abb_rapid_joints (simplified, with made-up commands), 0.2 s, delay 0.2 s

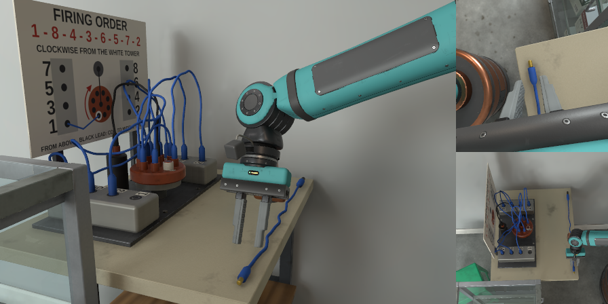R joints 30 -2 114 25 75 68, 568 -191 863, 12 40 -91, 96 -29 0, 26. Camera 571 387 1142, 5 -97 -22, -100 -5 0
MoveAbsJ [30.3,-1.6,114.1,24.9,74.8,68.1], v10, fine, tool0;
g_MoveTo 26.3;

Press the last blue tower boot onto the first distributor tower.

MoveAbsJ [30.0,-1.4,114.8,25.2,74.0,68.2], v20, fine, tool0;
